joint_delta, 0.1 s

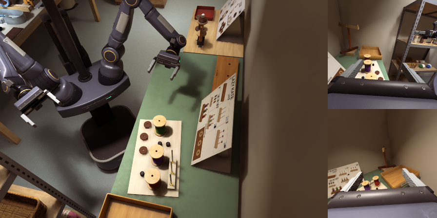R joints 2 -22 -6 135 115 25 42, 431 -219 400, 94 32 -7, 32 -94 -9, 110. L joints 46 12 1 107 66 86 51, 426 301 303, 54 -84 -10, -84 -55 5, 110. Torso joints 494. Camera 1125 -69 1089, -52 28 -81, 54 84 -6

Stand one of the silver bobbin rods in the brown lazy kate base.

L465520511483525411515460
